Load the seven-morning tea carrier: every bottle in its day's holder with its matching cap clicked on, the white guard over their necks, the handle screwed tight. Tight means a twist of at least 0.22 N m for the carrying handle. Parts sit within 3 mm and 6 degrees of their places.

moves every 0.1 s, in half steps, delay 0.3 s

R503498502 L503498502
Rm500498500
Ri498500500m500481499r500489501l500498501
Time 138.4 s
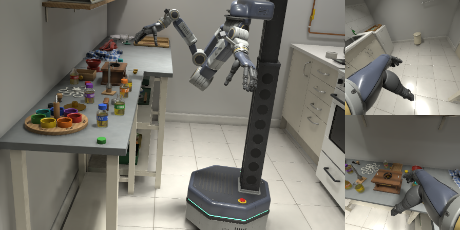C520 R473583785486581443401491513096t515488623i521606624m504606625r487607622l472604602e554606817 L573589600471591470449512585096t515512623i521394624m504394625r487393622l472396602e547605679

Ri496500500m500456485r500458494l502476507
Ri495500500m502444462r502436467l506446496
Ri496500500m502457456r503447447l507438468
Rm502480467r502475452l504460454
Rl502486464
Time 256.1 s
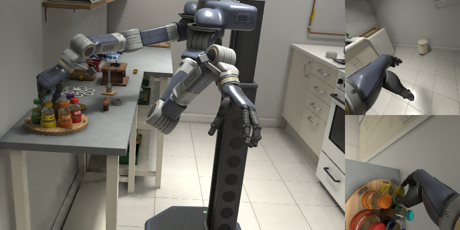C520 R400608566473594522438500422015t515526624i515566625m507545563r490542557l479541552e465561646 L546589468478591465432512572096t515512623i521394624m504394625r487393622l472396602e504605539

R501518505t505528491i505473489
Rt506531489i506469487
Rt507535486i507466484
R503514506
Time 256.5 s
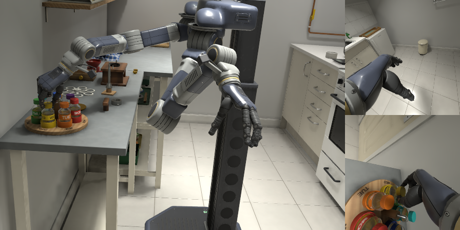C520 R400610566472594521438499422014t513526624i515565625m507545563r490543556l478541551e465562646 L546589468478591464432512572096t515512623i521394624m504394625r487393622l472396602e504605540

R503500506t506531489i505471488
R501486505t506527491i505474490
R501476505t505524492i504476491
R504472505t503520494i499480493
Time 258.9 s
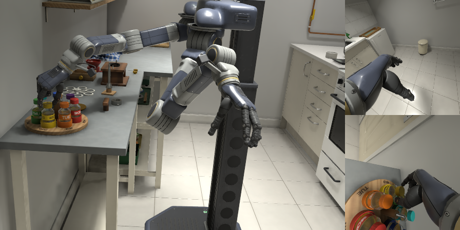C520 R400609566473594521438500422026t516518625i515575626m507544567r490542559l479540553e465562646 L546589468478591465432512572096t515512623i521394624m504394625r487393622l472396602e504605539

R508454514497504498500l501500502e487478518
R510440535492510493500
R505452567491516488500l500500502
R500476597489518487500l500500502
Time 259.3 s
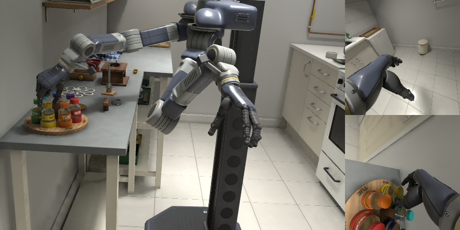C520 R400607566473594521438500422027t515517625i515576626m506544573r490540565l478539557e465561646 L546589468478591465432512572096t515512623i521394624m504394625r487393622l472396602e504605539

R497498611489518487500
R496508615487520486500e486528605
R497510614486520488500
R497510614486518488500
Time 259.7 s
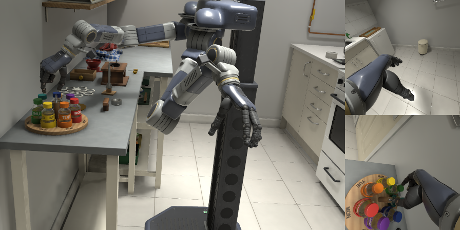C520 R401597579481597517430499428027t515517625i515576626m506544574r490540566l478539559e458560661 L546589468478591465432512572096t515512623i521394624m504394625r487393622l472396602e504605539

R497510614486518488500
R497510614486518488500e520532590
R497512614487518490500e527530587
R497510614486520492500e534532582
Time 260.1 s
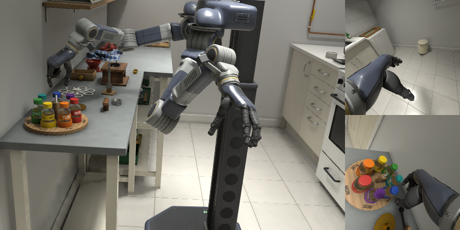C520 R400600603492599509421499439027t515517625i515576626m506544574r490540566l479539559e457567684 L546589468478591465432512572096t515512623i521394624m504394625r487393622l472396602e504605539

R497510614484520491500e540532576
R497510614484518491500e542530568
R498510612484518491500e546530561
R498510612483518493500e549530555
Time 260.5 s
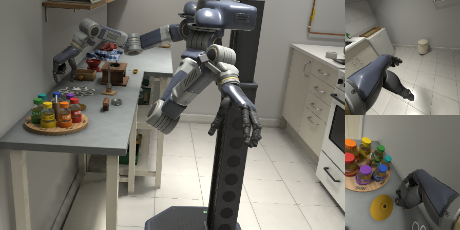C520 R399602628500600499413499451027t515517625i515576626m506544574r490540566l479539559e463575704 L546589468478591465432512572096t515512623i521394624m504394625r487393622l472396602e504605539

R497510614485518494500e550528549
R497510614485518494500e549524544
R498512612484518496500e548522537
R498512612484518496500e547520531
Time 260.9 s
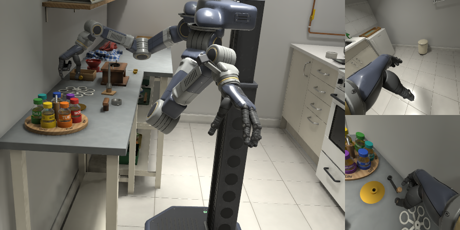C520 R398604652505599486407499464027t515517625i515576626m506544574r490540566l479539559e474582719 L546589468478591465432512572096t515512623i521394624m504394625r487393622l472396602e504605539

R499518610484518496500e543520525
R499528607483518497500e542522519
R498546584483518497500e540530507
R501566551485516498500e533536494
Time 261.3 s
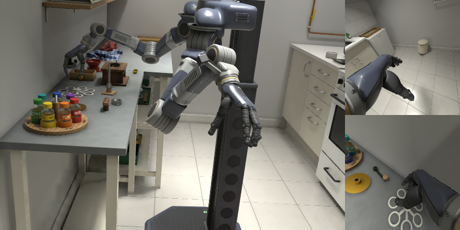C520 R397607676506596473403500478027t515517625i515576626m506544574r490540566l479539559e485587727 L546589468478591465432512572096t515512623i521394624m504394625r487393622l472396602e504605539

R503564523489512499500
R502546504496508500500
R502524497
R502508497
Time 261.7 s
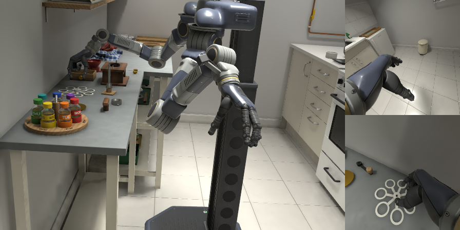C520 R396617694504592460400500491027t515517625i515576626m506544574r490540566l479539559e494594729 L546589469478591464432512572096t515512623i521394624m504394625r487393622l472396602e504605539

R503500499500500500500
hold
hold
hold
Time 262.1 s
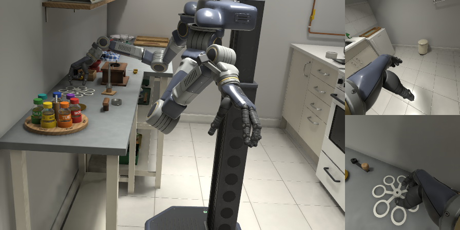C520 R396624694502591458400500494027t515517625i515576626m506544574r490540566l479539559e496597727 L546589468478591465432512572096t515512623i521394624m504394625r487393622l472396602e504605539

R501498498
hold
R501498498
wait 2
R502512497
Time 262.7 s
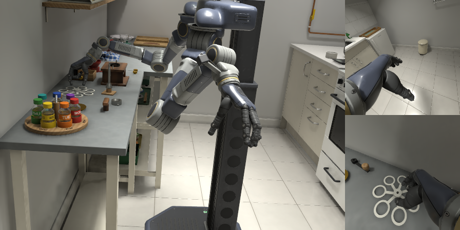C520 R396624693502591458400500494027t515517625i515576626m506544574r490540566l479539559e496597727 L546589468478591464432512572096t515512623i521394624m504394625r487393622l472396602e504605539

R501524494t499505500i500494500
R502530492
R503528495t500505500i500493500
R502518497t500505500i500493500
Rt500505500i500493500
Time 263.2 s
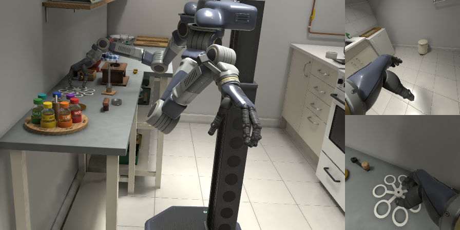C520 R396626693502591458400500494026t515518625i515575626m506544574r490540566l479539559e496598726 L546589468478591464432512572096t515512623i521394624m504394625r487393622l472396602e504605539

Rt500505500i500493500
Rt500503499i500495499
Rt501508498i501490497m500500499r500500499l500500499
Rt501513496i502486495m500500497r500500497l501500497
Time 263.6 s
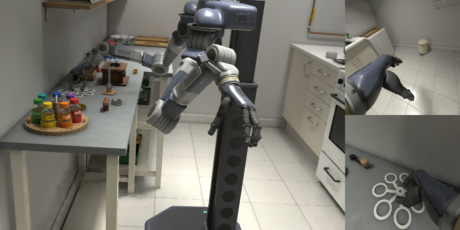C520 R396630692502591458400500494017t515524625i515568626m506544574r490540566l479539559e497600725 L546589468478591464432512572096t515512623i521394624m504394625r487393622l472396602e504605539

Rt501511498i502490497
Rt501507498i501494498m500500497r500500497
Rm500500497r500500497l500500498
Rm500500497l500500498
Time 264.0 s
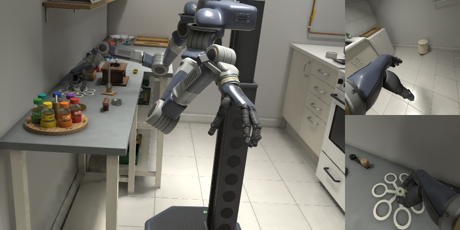C520 R396630692502591458400500494015t515524624i515565625m506544572r490540564l479539558e497600725 L546589468478591465432512572096t515512623i521394624m504394625r487393622l472396602e504605539

R502496501m500500497r500500497l500500498
R502484501
R502468497m500500497r499501498l500501498
R502450476499496502500
R503438454500492500500e477476508
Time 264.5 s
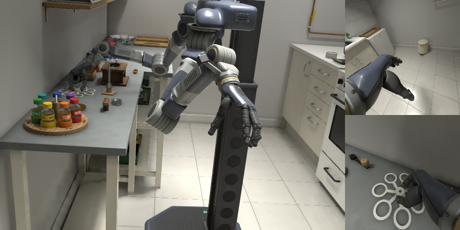C520 R396630692503591458400500494016t515524624i515566625m506544568r491540560l479539555e497600725 L546589468478591465432512572096t515512623i521394624m504394625r487393622l472396602e504605539

R504438429500490500500e469474503
R506444413500488500500t500507499i501493499r500502499e463478493
R505450406500488500500e460480486
R505454406500490500500l500501500e458478481
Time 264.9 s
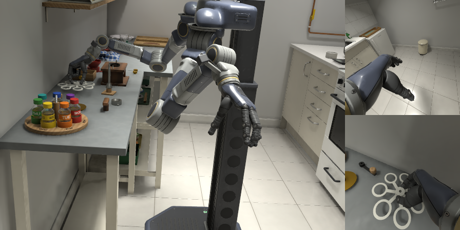C520 R396619685504591458400500491016t515524624i515566625m507544565r490541559l478540553e494597726 L546589469478591464432512572096t515512623i521394624m504394625r487393622l472396602e504605539

R506458404500490500500e456478477
R505460402498488499500e454476472
R506464400498488499500t501507499e453476466
R506468400499490502500e455476463
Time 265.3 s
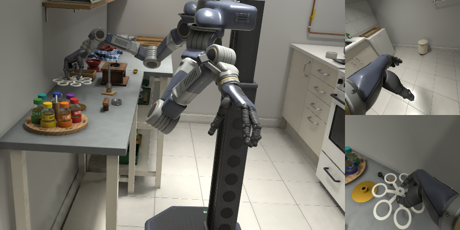C520 R397608664507591459402500482015t515524624i515566626m507544565r490542558l478541553e486592724 L546589468478591464432512572096t515512623i521394624m504394625r487393622l472396602e504605539

R506474400499490502500
R505476399500488500500
R505478399500488500500
R506482397499490502500e461474443
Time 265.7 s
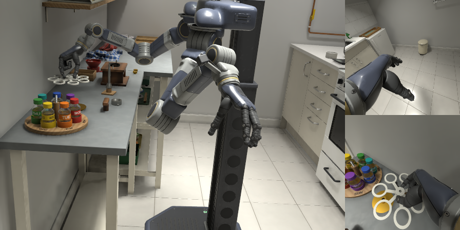C520 R399601641511591460403500474015t515525624i515566626m506544565r490542558l478541553e476587717 L546589468478591465432512572096t515512623i521394624m504394625r487393622l472396602e504605539

R506488397499490502500e465474441
R507492398500490500500i501492498e469474434
R506494397500490500500e473476427
R506498397499488502500t500509498i501490497m500501499l501500499e478478425
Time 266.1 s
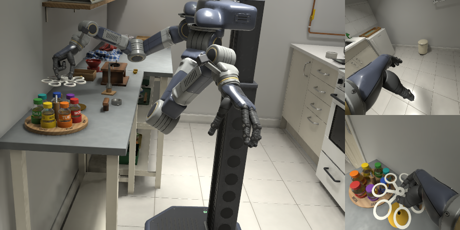C520 R400597618514591461406500465015t515525624i515566626m506544565r490542558l478541553e466581705 L546589468478591465432512572096t515512623i521394624m504394625r487393622l472396602e504605539

R507502403499490502500t501511498i502489497r500500499e484480427
R506504413499492502500t501512497i502488497m500501498e488480431
R504508440499494502500t501514497i502487497r500501498l500500499
R503512470t501515496i502486496
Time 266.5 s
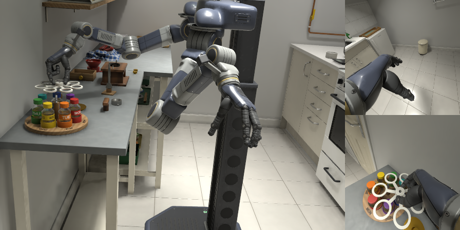C520 R401597595518591462410500457015t515524624i515566625m507544565r490542558l478541552e460576689 L546589468478591465432512572096t515512623i521394624m504394625r487393622l472396602e504605539

R503506490t501512497i502488497
Rt501508498i501492498
Rt501506499i501493498m500500501r500500501
Rl500500501
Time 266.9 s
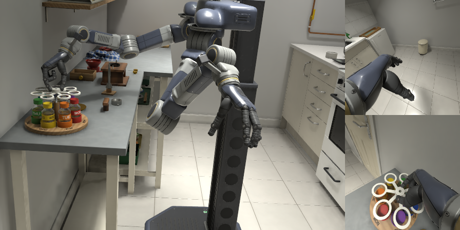C520 R402599583519591463411500454015t515525624i515566626m507545563r490543556l478541551e459573678 L546589468478591465432512572096t515512623i521394624m504394625r487393622l472396602e504605539

Rm500500502r500499501
Rt500507499i501494499r500499501
hold
R502498504
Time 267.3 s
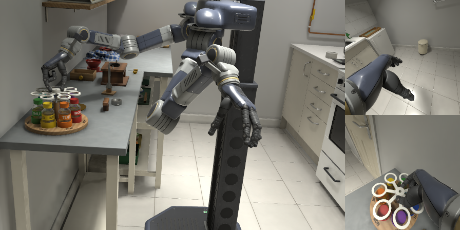C520 R402599583519591463411500454016t515524624i515566625m507545564r490543557l478541552e459573677 L546589468478591465432512572096t515512623i521394624m504394625r487393622l472396602e504605539

hold
hold
hold
R502502504
R502508504499502502500
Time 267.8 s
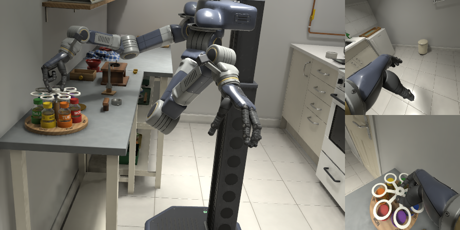C520 R402599583519591463411500454016t515525624i515567626m507545565r490542558l478541552e459573678 L546589468478591465432512572096t515512623i521394624m504394625r487393622l472396602e504605539

R502522504
R502534504
R502524504
hold
hold
